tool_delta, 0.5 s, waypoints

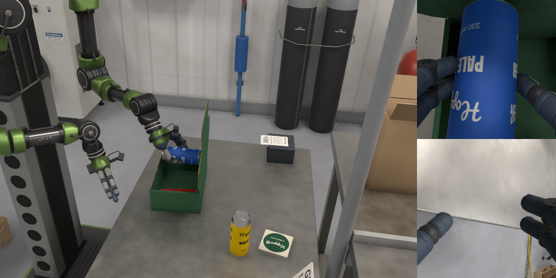R -307 847 1020, 44 60 -66, 12 -77 -62, 64, tips 0 -41 146, 12 40 146, -12 40 147. L -94 816 1226, 61 77 20, -11 33 -94, 50, tips 0 34 145, 12 -33 147, -12 -34 146. Base. Camera 943, 1 52 85, 100 -1 0

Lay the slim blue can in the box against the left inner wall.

R500500500500500500501t500500500i500501500m500500500 L499504507498500496486t500479495i500518496m500519496
